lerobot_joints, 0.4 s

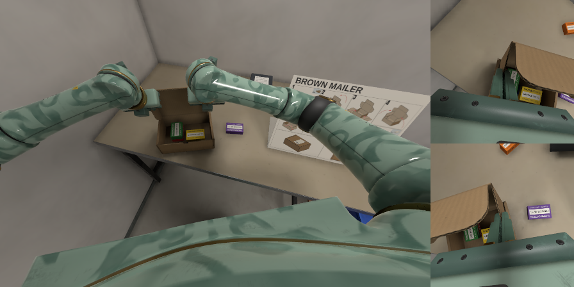R joints 69 17 -70 103 75 -125 120, 543 -54 970, 55 -6 -83, -12 -99 0, 2. L joints 77 38 -77 111 74 -100 100, 555 151 971, 56 -1 -83, -1 -100 0, 2. Torso joints 329. Base. Camera 137 -12 1350, 51 -9 -85, -17 -98 0
{"right_j1.pos": 69.5, "right_j2.pos": 17.3, "right_j3.pos": -69.5, "right_j4.pos": 103.3, "right_j5.pos": 75.3, "right_j6.pos": -124.8, "right_j7.pos": 120.4, "right_grip.pos": 2, "left_j1.pos": 76.5, "left_j2.pos": 38.5, "left_j3.pos": -76.6, "left_j4.pos": 111.1, "left_j5.pos": 74.0, "left_j6.pos": -100.2, "left_j7.pos": 100.5, "left_grip.pos": 2, "t1.pos": 329.1, "forward.pos": 0.0, "left.pos": 0.0, "turn_left.pos": 0.0}

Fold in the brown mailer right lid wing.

{"right_j1.pos": 64.0, "right_j2.pos": 16.3, "right_j3.pos": -78.0, "right_j4.pos": 110.1, "right_j5.pos": 58.0, "right_j6.pos": -130.0, "right_j7.pos": 137.0, "right_grip.pos": 3, "left_j1.pos": 68.4, "left_j2.pos": 39.4, "left_j3.pos": -81.0, "left_j4.pos": 121.0, "left_j5.pos": 50.9, "left_j6.pos": -104.0, "left_j7.pos": 119.2, "left_grip.pos": 3, "t1.pos": 329.0, "forward.pos": 0.0, "left.pos": 0.0, "turn_left.pos": 0.0}
